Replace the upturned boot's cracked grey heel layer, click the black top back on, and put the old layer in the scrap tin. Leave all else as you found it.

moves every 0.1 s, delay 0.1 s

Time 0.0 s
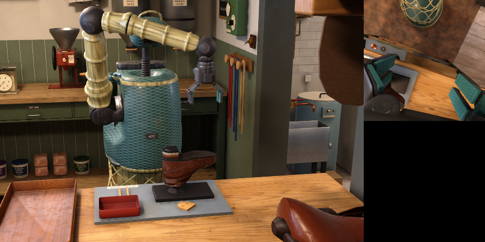C515 R524610750500600500597500522112e408527767

hold
R499501497500502500500
R496502491500506500494
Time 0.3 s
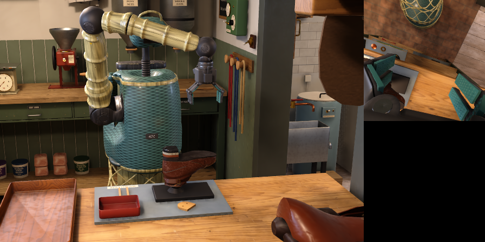C515 R524610750500600500598500522112e408527767

R491504480500513500500
R486507469500520500494
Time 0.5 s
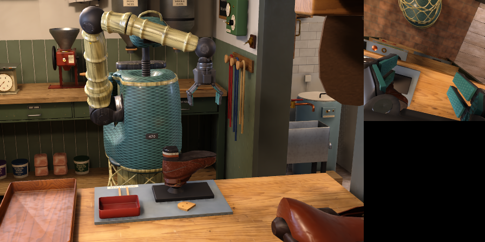C515 R523611747500600500599500516106e408527768

R482509461500525500500e494500499
R481511457500527500495e494501498
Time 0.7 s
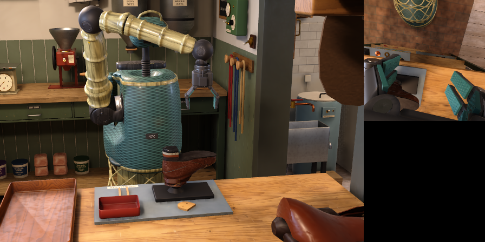C515 R518613737500600500600500493100e406527768

R480511455500528500500e497500500
R480511456499528500495e500500501
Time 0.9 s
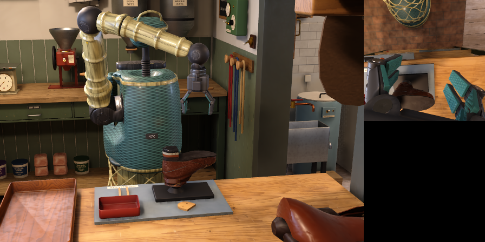C515 R514616727500600501596500472094e405527767

R480510456499528500500e502500500
R480510456499529500495e504501499
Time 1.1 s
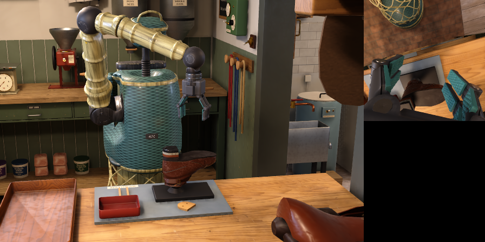C515 R511618720500600501590500457089e405527767

R480510456499529501500e506502497
R480511456499528501495
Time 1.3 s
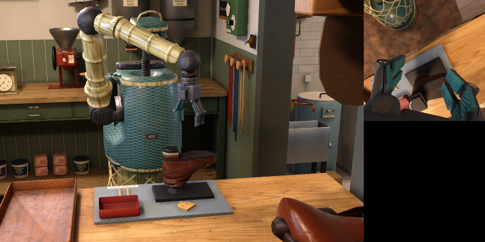C515 R506620710500600501578500438084e406527767

R481511455499528500500
R481511456499528500496
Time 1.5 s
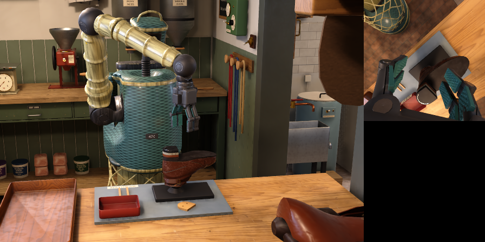C515 R501623698500600501559500419078e409528765

R481510457499528500500e510506491
R482510460499526500500e509507490
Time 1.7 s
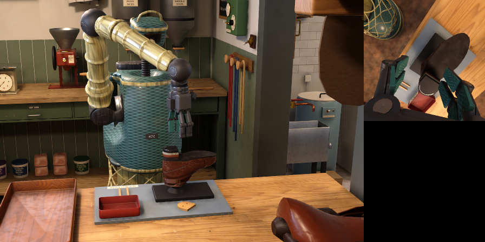C515 R498625691500600500545500411074e410529764

R486508468499520500500e509506492
R491505480500514500500e507504495
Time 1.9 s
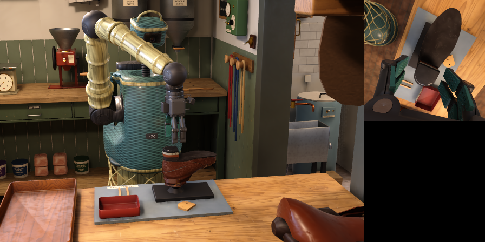C515 R493627682500600500527500404074e411531762

R496502490499507501500e504502498
R498501497499502501497e502500500
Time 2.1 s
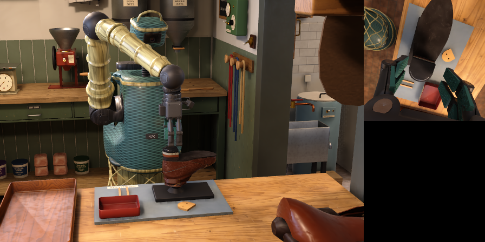C515 R492628678500600501518501402074e413532760

R500500500
hold
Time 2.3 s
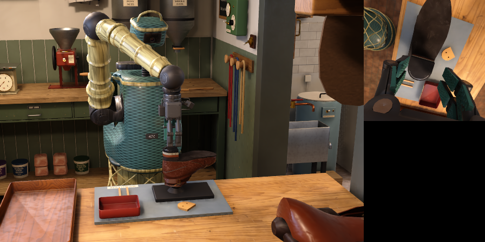C515 R492628678500600500518500402071e413532760

hold
hold
R499503503
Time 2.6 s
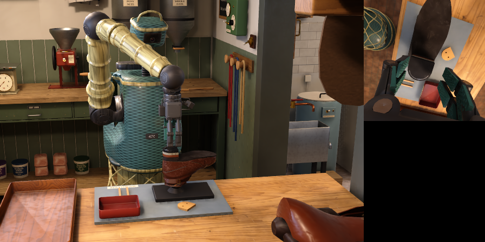C515 R492628678500600500518500402071e414532760

R498508505
R498513505
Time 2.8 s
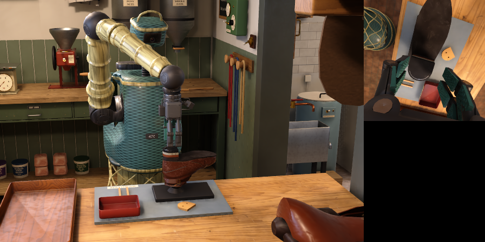C515 R491629679500600500518500402071e413532761

R498517504500500500495
R499516502
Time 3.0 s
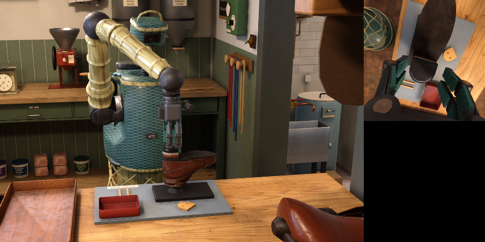C515 R491631679500600500518500402071e413532760

R500511501
R500506500
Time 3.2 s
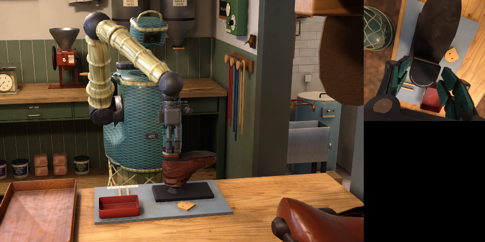C515 R491636680500600500518500402066e414532760

hold
hold
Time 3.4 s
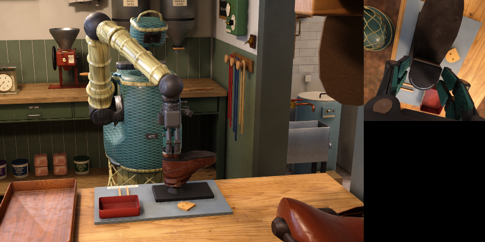C515 R491637680500600500518500402066e414532760

R500500501500500500479
hold
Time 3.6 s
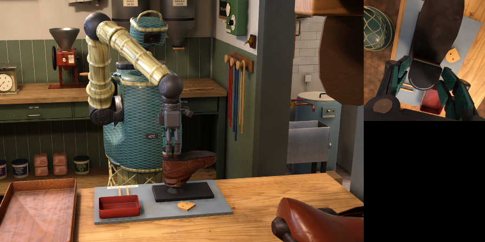C515 R491637680500600500518500402066e414532759

R501500500
hold
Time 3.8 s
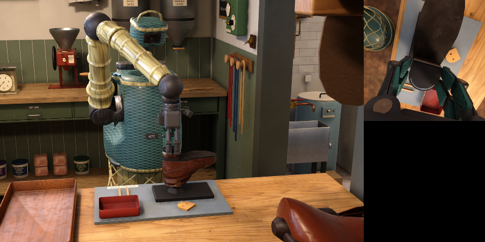C515 R491637680500600500518500402057e414532760

hold
hold
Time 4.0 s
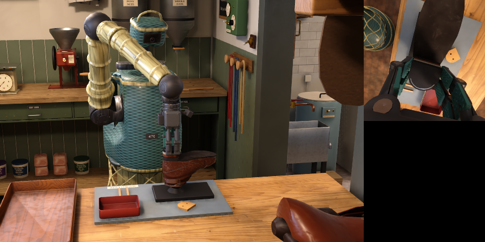C515 R491637680500600500518500402056e414532760

R500496500
R500492500e495500500
R500487500
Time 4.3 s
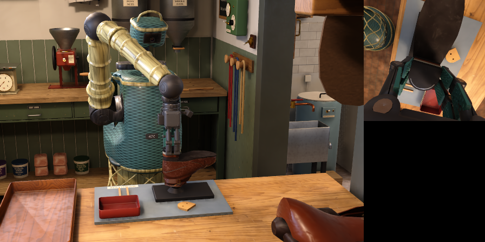C515 R491637680499600500518500402056e414533759

R500481500
R501484501
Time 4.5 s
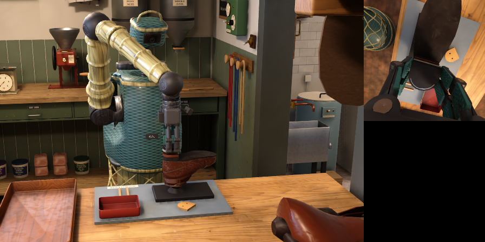C515 R491633680500600500518500402056e413532760

R501486500
R500490500
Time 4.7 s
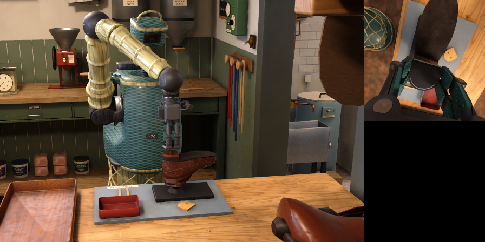C515 R491630680500600500518500402056e413531761

hold
hold
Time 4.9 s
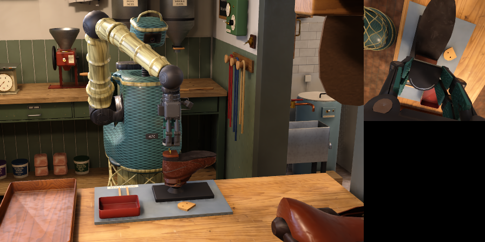C515 R491628680500600500518500402056e413531762

hold
hold
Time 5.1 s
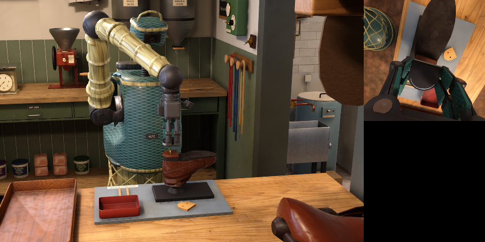C515 R491628680500600500518500402056e413531762

hold
R498500493
R494500484
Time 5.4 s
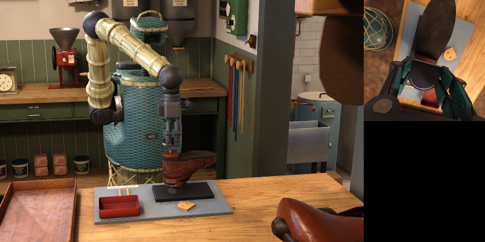C515 R491628680500600500518500402056e413531762

R489500470e495512482
R485500459
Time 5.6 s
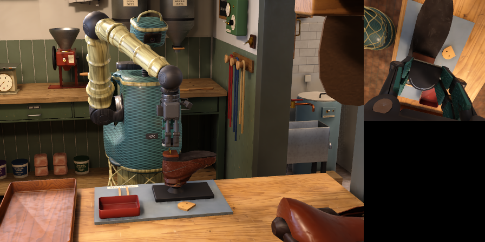C515 R489628675500600500518500402056e412534757

R483505453
R484510453
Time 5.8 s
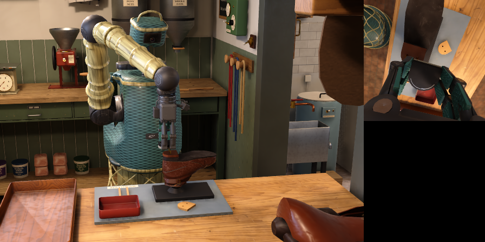C515 R486628668500600500518500402056e412536754

R486520458e499525472
R488531465
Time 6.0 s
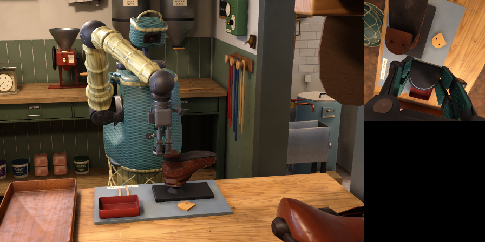C515 R483630657500600501518501402056e412541748

R491543476
R496549487
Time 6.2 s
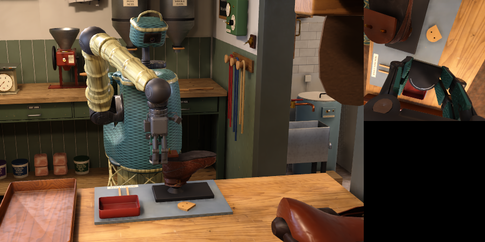C515 R479639648500600501518501402056e413549740

R499551496e502517485
R500552500e501517485
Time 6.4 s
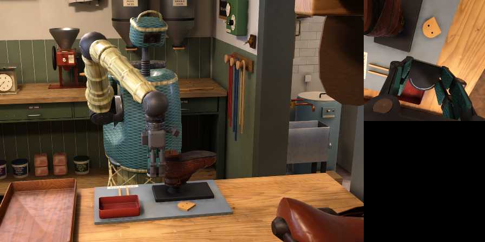C515 R479651646500600501518501402056e413553736

R499552501e503517486
R500549501e505517487
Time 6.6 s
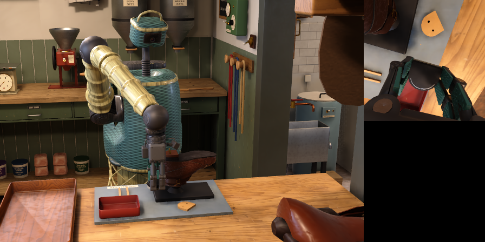C515 R479659645500600500518500402056e414555735

R501538501
R501526500
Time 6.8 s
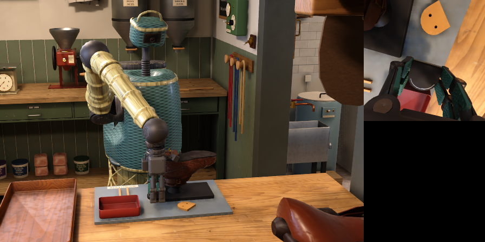C515 R479670645500600500518500402056e415559732

R500514500
R500508501
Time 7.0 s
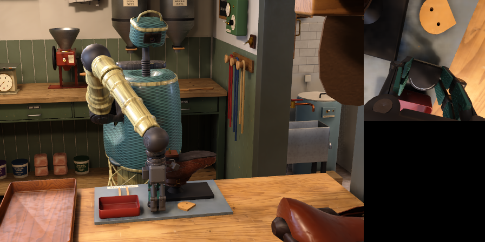C515 R479677645500600500518500402056e416562730

R500504501
hold
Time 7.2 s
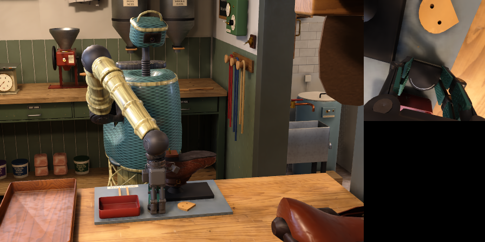C515 R479679646500600500518500402056e416562729

hold
R500501500500500500512
hold
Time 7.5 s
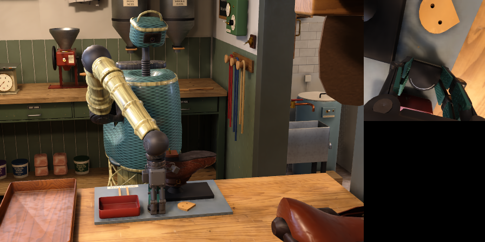C515 R479679646500600500518500402056e416562729

hold
hold
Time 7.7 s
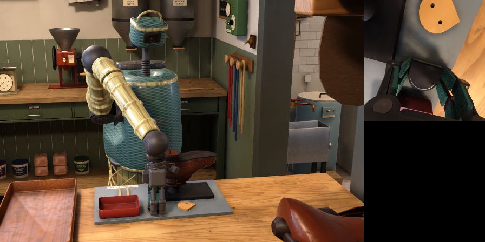C515 R479679645500600500518500402068e416562729

R500495501
R500487501
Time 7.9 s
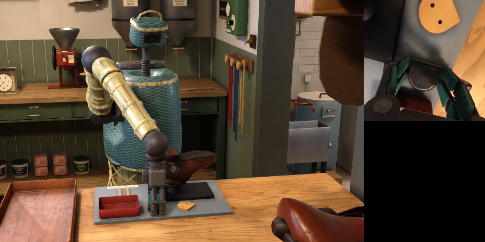C515 R479679646500600500518500402068e416562730

R504479501500502500500
R510474502500507500500e504490508
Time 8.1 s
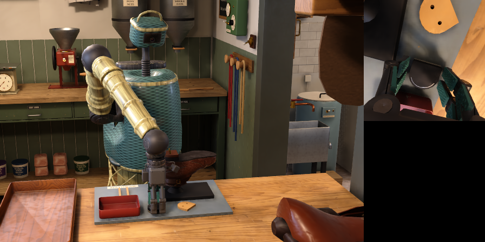C515 R479677646500600500518500402068e416561730

R517478503500512500500
R521489505500516500500
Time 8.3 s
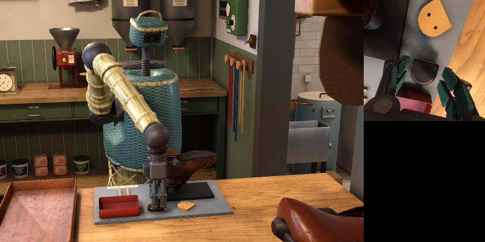C515 R481671646500600500513500401068e417559732

R523497505500518500497
R524499505500519500497
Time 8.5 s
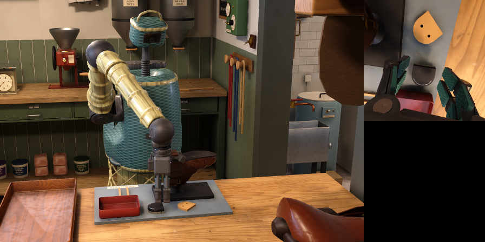C515 R485668647500600500501500400068e421558734

R524499505500519500500
R524499505500519500500e522501506
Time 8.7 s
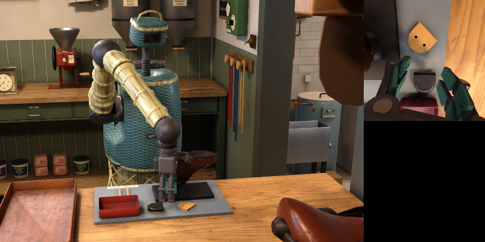C515 R490668648500600500487500401065e427557735

R524499505500518499500
R523500505500518499500
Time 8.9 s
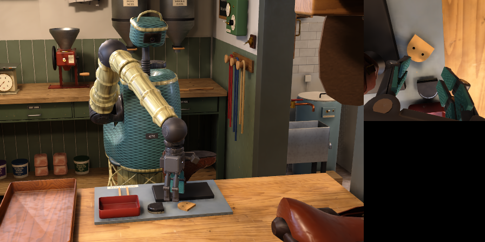C515 R495668649500600500472500404065e433558736

R521499505499517500500
R519499505499514500500
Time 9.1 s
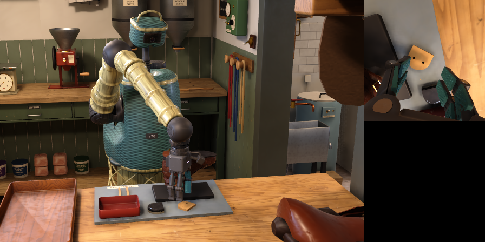C515 R502668650500600500456500410065e440558739

R512499503500510500500
R504500501
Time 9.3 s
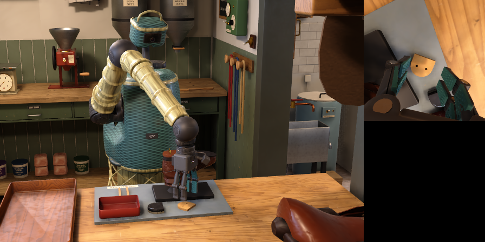C515 R505668651500600500447500415065e444558740

R501500500
hold
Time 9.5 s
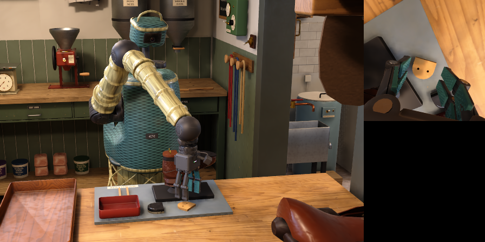C515 R506668651500600500445500416065e444558740

hold
hold
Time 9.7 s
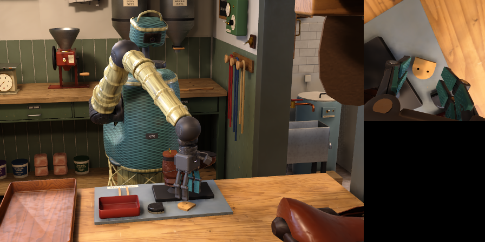C515 R506668651500600500446500416065e444558740

R500505500
R500511501
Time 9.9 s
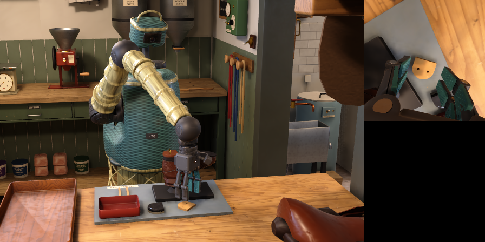C515 R506669651500600500446500416065e444559740

R500519501
R500523500e501510493
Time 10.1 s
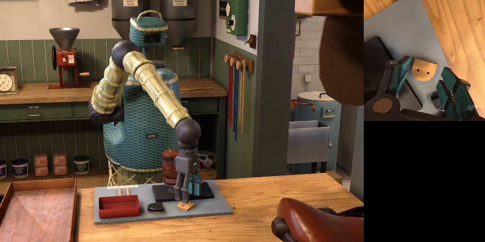C515 R506671651500600500446500416065e444559740

R499519500e500509493
R499512500e500505496
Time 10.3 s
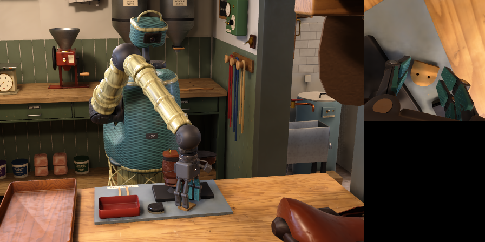C515 R506677651500600500446500416065e445562737

R500505501
R501503501
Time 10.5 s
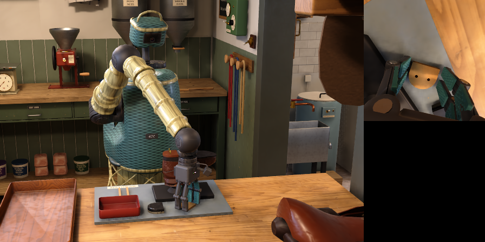C515 R506678651500600500446500416065e445563737

hold
R500500500500500500479
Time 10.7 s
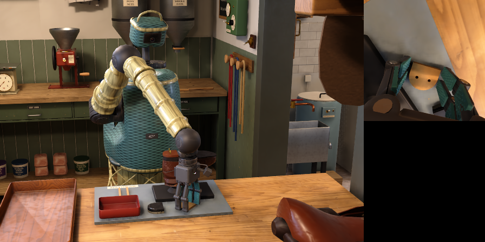C515 R506679652500600500446500416065e445563737

hold
hold
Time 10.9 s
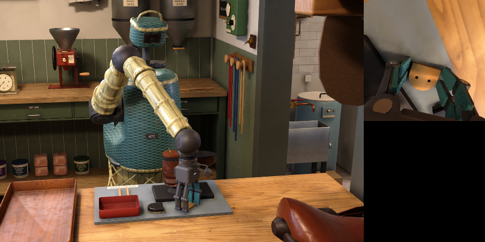C515 R506679651500600500446500416057e445563737

hold
hold
